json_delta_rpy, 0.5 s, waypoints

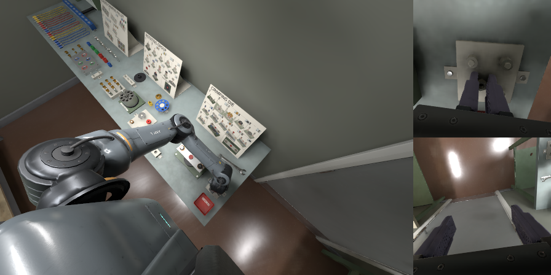R 355 -504 611, 0 0 -100, 0 100 0, 94. L 257 18 23, 0 0 -100, -12 -99 0, 16. Base. Head 45 69. Camera 200 39 930, 26 26 -93, 71 -71 0

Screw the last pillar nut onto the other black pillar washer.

{"left": {"position": {"x": 0.9, "y": 9.6, "z": 29.9}, "rotation": {"roll": -0.1, "pitch": 0.0, "yaw": 7.3}, "grip": 0.13}, "base": {"forward": -0.1, "left": -0.1, "turn_left": 0.0}, "head": {"pan": -0.1, "tilt": 0.0}}
